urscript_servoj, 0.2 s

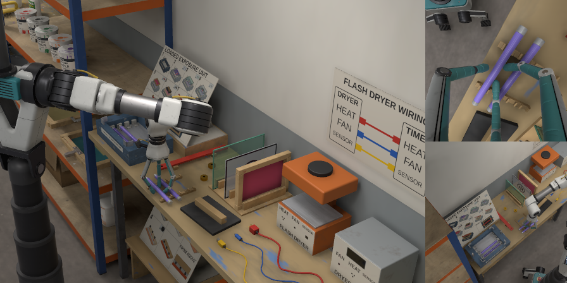R joints 56 85 -88 121 -111 65 -105, 293 -357 23, 0 0 -100, 82 -57 0, 32, tips 0 -23 200, 20 11 200, -20 11 200. Torso joints 475. Base. Camera -1400 -1221 1331, 81 31 -50, 37 -93 1
servoj([0.9691, 1.4881, -1.5275, 2.1089, -1.9288, 1.1284, -1.8276])
rq_move(208)
set_thumb([0.000, -0.023, 0.200])
set_index([0.020, 0.011, 0.200])
set_middle([-0.020, 0.011, 0.200])
set_torso([0.475])
set_base([0.000, 0.000, 0.0000])

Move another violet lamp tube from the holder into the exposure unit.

servoj([0.9674, 1.4882, -1.5282, 2.1138, -1.9333, 1.1277, -1.8218])
rq_move(207)
set_index([0.020, 0.012, 0.200])
set_base([0.000, 0.000, 0.0002])
